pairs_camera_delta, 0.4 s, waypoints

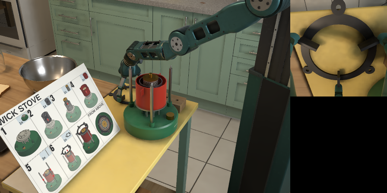R -69 -26 1537, 0 85 53, 47 47 -75, 148, tips 0 -87 150, 75 43 150, -75 43 151. Base. Camera 817, -1 -85 -53

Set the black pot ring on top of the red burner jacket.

position x=+0 y=-7 z=-4 rotation rx=-0.1 ry=+0.0 rz=+0.0 grip=-6 thumb thumb_x=+0 thumb_y=+22 thumb_z=+5 index index_x=-30 index_y=-18 index_z=+7 middle middle_x=+30 middle_y=-18 middle_z=+7 | base forward=+0 left=+0 turn_left=+0.0
